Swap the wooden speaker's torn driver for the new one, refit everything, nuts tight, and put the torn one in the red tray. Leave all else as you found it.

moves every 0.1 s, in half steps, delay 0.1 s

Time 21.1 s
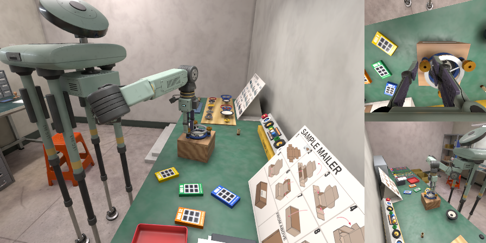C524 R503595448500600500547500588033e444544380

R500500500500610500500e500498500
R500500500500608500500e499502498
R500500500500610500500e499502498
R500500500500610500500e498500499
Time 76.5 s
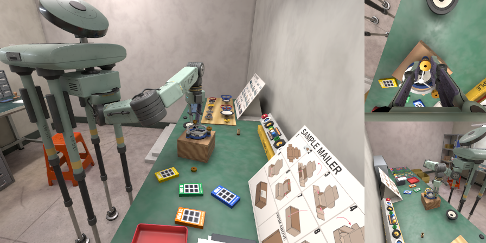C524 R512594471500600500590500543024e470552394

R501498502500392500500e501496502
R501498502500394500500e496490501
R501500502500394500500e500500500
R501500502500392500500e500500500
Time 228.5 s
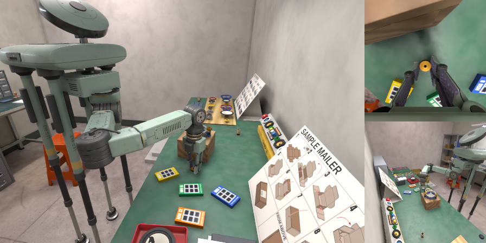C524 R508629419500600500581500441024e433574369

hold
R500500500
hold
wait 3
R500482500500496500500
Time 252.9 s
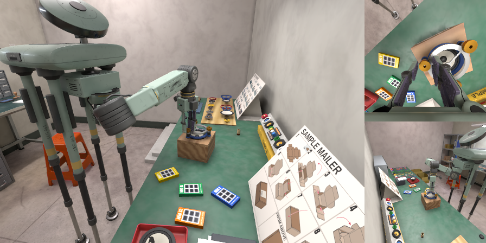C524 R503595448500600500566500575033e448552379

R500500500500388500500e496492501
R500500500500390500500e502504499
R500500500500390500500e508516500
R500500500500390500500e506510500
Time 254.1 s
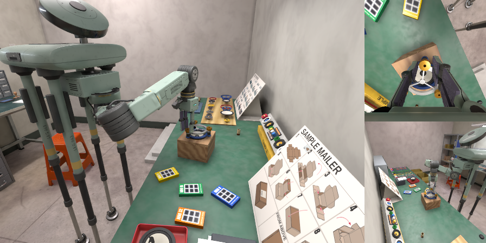C524 R503595448500600500433500574033e450556378

R500500500500594500500
R499500502500606500500
R499500502500610500500
R499500502500610500494e487472506
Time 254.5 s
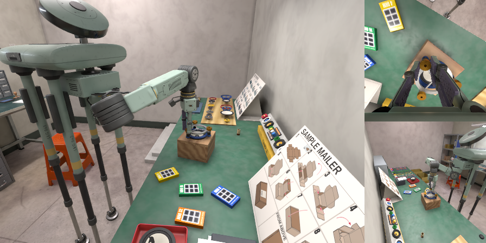C524 R503595448500600500486500599024e446548379

R499500502500610500500e491480505
R499500502500612500500e498494501
R499500504502610499500e500498500
R499500504502608499500e502504499
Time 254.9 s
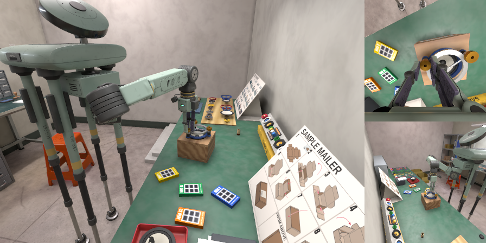C524 R503595448500600499563500577024e444544380

R499500504502610499500e502506499
R499500504502612499500e500500500
R499500504502610499500e502504499
R501500504502610499500e502504499
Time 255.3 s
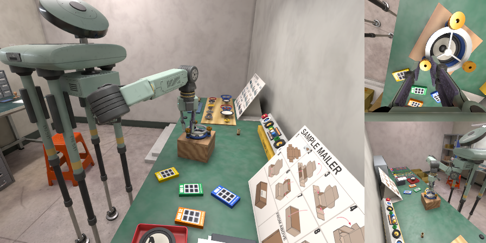C524 R503595448500600499600500507024e444544380

R501500504502610499500e502504499
R501500504502610499500e504506499
R501500504500610500500e500500500
R501500504499610498500e501498502
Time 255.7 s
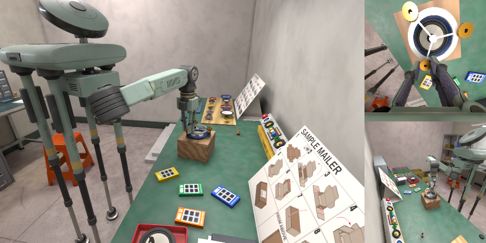C524 R503595448500600500574500433024e444544380

R503500503499608498500e496494499
R503500503501610498500e502502499
R502500501502612499500e500500500
R502500501500610500500e502502499
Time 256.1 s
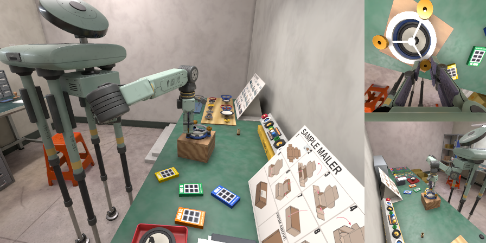C524 R503595448500600500502500400024e444544380

R502500501500610500500e504506499
R502500501499612498500e500502500
R502500501499612498500e502504499
R500500500500612500500e496494501
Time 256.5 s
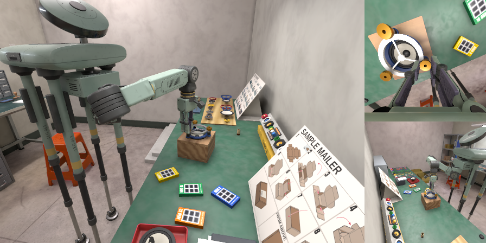C524 R503595448500600500429500430024e444544380

R500500500500610500500e498498499
R500500500500610500500e494488502
R500500500500604500500
R500500500500566500500
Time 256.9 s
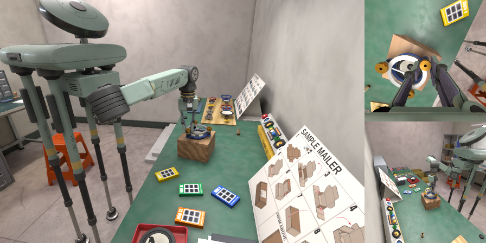C524 R503595448500600500400500504024e444543381

hold
R498500501500504500500
hold
hold
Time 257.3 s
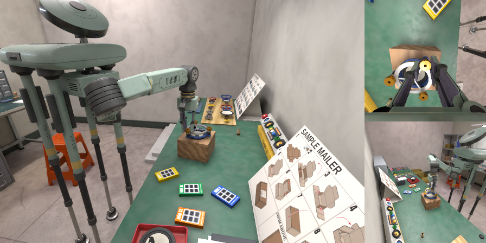C524 R503595448500600500406500533024e442539382

R498500501500486500510
R498500501500466500509
R498500501500436500500e516538489
R500500500500410500500
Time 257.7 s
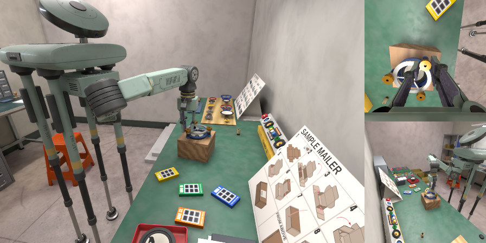C524 R503595448500600500403500522028e442540381

R502502499500396500500
R502500499500396500500
R500500500500398500500
R501500502500396500500e508516498
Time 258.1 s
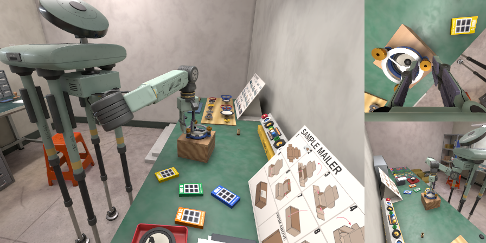C524 R503595448500600500412500453033e447550379

R500500500500396500500e502504499
R500500500500398500500e498496501
R500500500500398500500e502504499
R500500500500394500500e500500500
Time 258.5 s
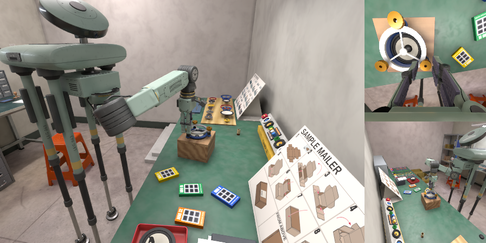C524 R503595448500600500469500405033e448553379

R500500500500396500500e500500500
R500500500500396500500e498496501
R500500500500394500500e502504499
R500500500500398500500e500500500
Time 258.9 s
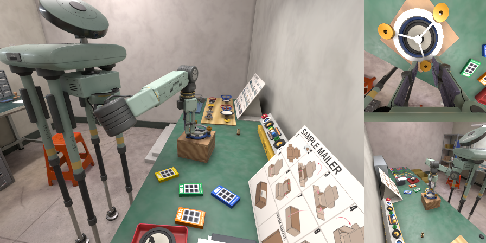C524 R503595448500600500546500411033e448553379

R500502500500394500500e500502500
R500500500500396500500e498496501
R500500500500396500500e496492501
R500500500500396500500e498496501
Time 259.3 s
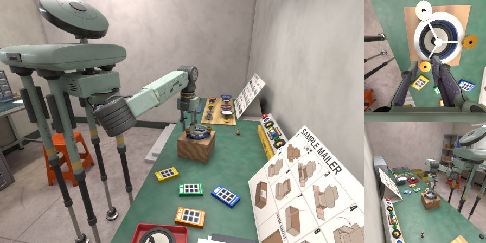C524 R503596448500600500595500468033e448553379

R500500500500396500500e498498499
R500500500500396500500e502502499
R500500500500398500500e500500500
R500500500500396500500e500502500
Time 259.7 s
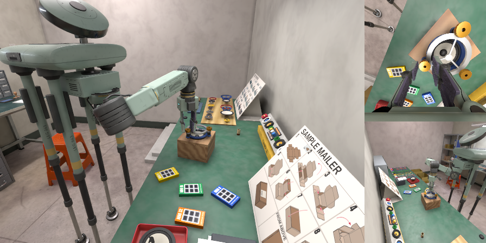C524 R503595448500600500590500544033e448552379

R500500500500396500500e501498502
R500500500500402500500e500500500
R500500500500440500500
R500500500500476500500
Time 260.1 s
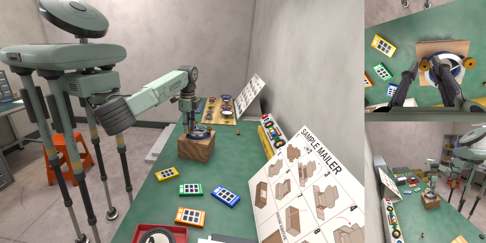C524 R503596448500600500536500593033e448552379

R500500500500496500500
hold
R500500500500502500467
R500500500500508500500
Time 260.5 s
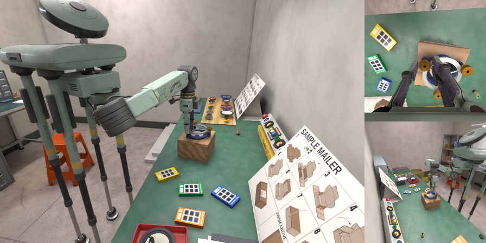C524 R503595448500600500525500597033e448553379

R500500500500520500500
R500500500500544500500
R501500502500566500500
R501500502500576500500
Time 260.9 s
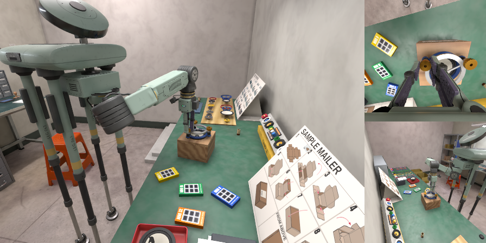C524 R503596448500600500547500588024e447551379

R501500502500578500500
R501500504500580500500
R501500504500578500500e497488503
R501500504500578500500e498496501
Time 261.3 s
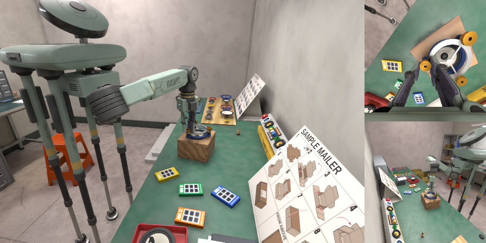C524 R503596448500600500588500548024e444544380

R501500504500578500500e506508498
R501500504500578500500
R501500504500580500500e502500499
R501500502500580500500e504506499
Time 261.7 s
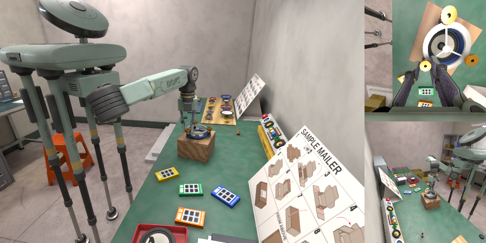C524 R503596448500600500600500493024e444543380

R501500502502580499500e498500501
R501500502502580499500e502504499
R501498502500578500500e500498500
R501498502500578500500e502504499
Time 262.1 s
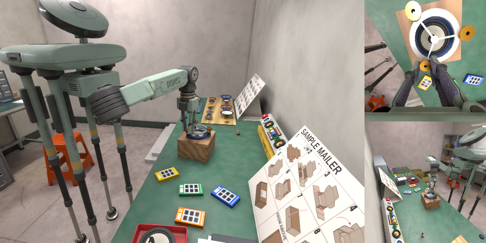C524 R503596448500600500579500438024e444544380

R501500502500578500500e500502500
R501500502500580500500e501498502
R501498502500576500500e504502501
R501498502500558500500
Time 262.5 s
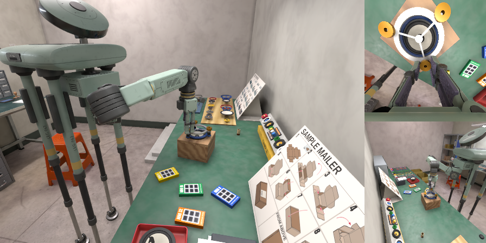C524 R503596448500600500533500405024e444544380

R501498502500538500500
R501498502499530498500
R500500500500492500500
hold
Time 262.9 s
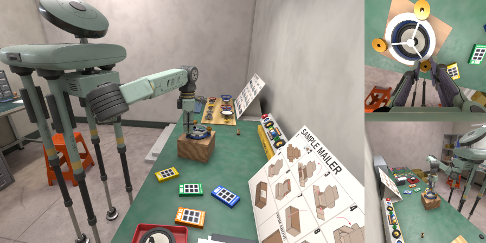C524 R503596448500600500508500400024e444543381

hold
hold
hold
R500500500500514500500
R500500500500528500500
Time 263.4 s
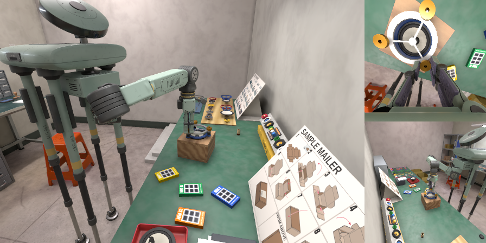C524 R503596448500600500516500401024e444544380

R500500500500534500500e501506498
R500500500500534500500e509522493
R500500500500534500500
R500500500500532500500
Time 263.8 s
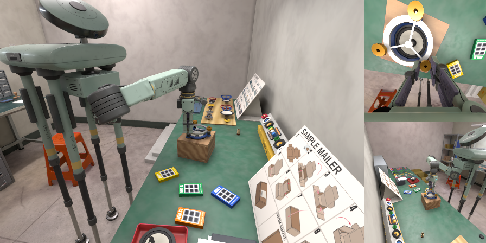C524 R503596448500600500494500400024e444545380

R500500500500520500500
R500500500500508500500
hold
hold
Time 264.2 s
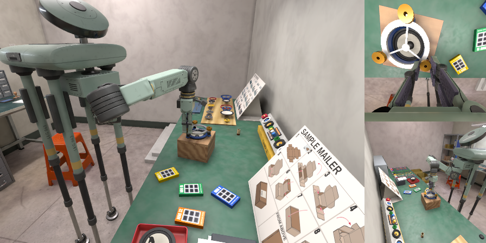C524 R503596448500600500480500402024e444543380

R500500500500502500510
hold
hold
hold
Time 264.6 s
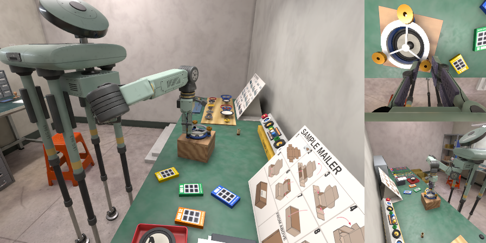C524 R503596448500600500479500402033e444543380

R500492500500498500500
R498478501500494500500
R502470501500472500500
R509472502500436500500
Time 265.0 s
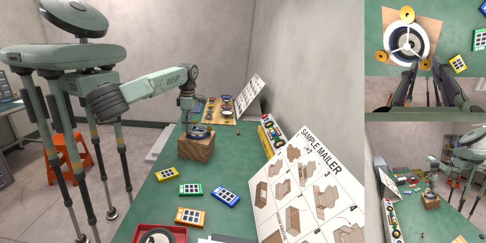C524 R503593448500600500484500401034e444543381

R520478503500410500500
R528482502500404500500
R539488505500404500500e539518514
R548492507500406500500e541510519
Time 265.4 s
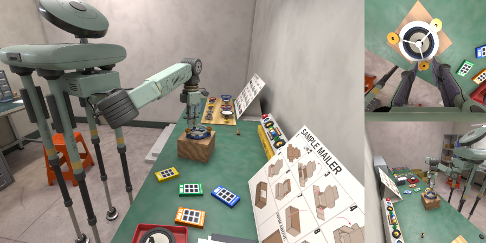C524 R507588449500600500546500411034e450548381

R554496507500404500500e540502524
R556500507500404500500e536496525
R554502505500406500500e538508522
R548506507499404498500e531502522
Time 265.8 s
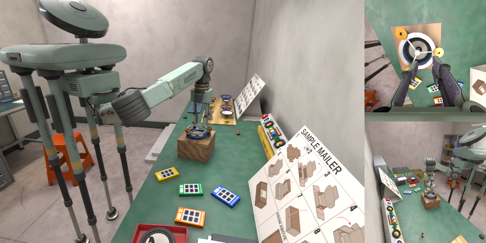C524 R519587450499600500593501464034e458549386

R541512505499404498500e521500517
R530516504499402498500e520512511
R520520503502414499500e510504505
R511522501502432499500
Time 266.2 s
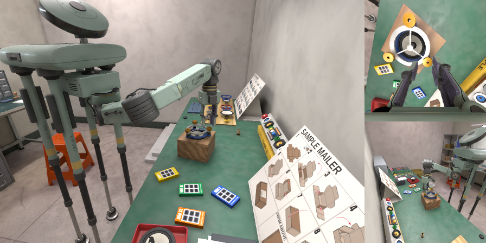C524 R527590451499600500594501533034e465551390

R502522499499456498500
R500524500499480498500
R500518500500496500466
R500508500500500500500
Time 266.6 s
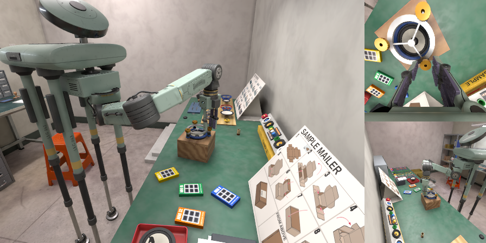C524 R528595451500600500582500557034e465553390

hold
hold
hold
hold
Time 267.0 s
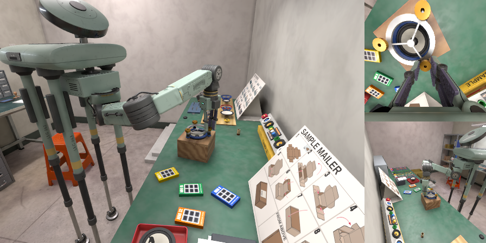C524 R528595451500600500582500557024e465553389

hold
hold
hold
hold
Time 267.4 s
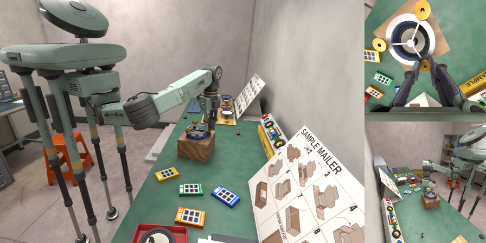C524 R528595451500600500582500557024e465553389

R500500500500508500500
R500500500500520500500
R500500500500544500500
R500500500500564500500
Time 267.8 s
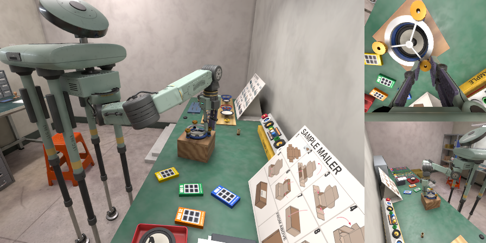C524 R528595451500600500588500548024e465553389

R500500500500574500500
R500500500500578500500
R500500500500578500500e487470504
R500500500500580500500
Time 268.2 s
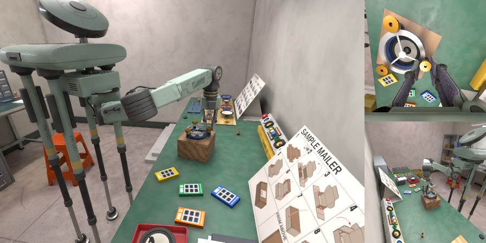C524 R528595451500600500600500495024e464549390

R500500500500580500500
R500500500500578500500e499502498
R500500500500578500500
R500500500500578500500e496492501
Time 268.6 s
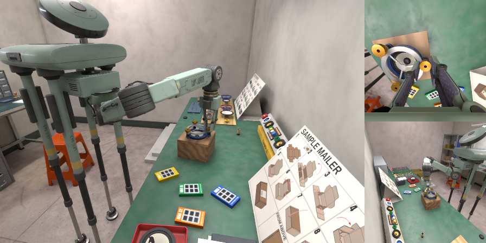C524 R528596451500600500580500440024e462544391

R498500501500578500500e501506498
R498500499500578500500e503510497
R498500501500578500500
R498500501500580500500e498498501
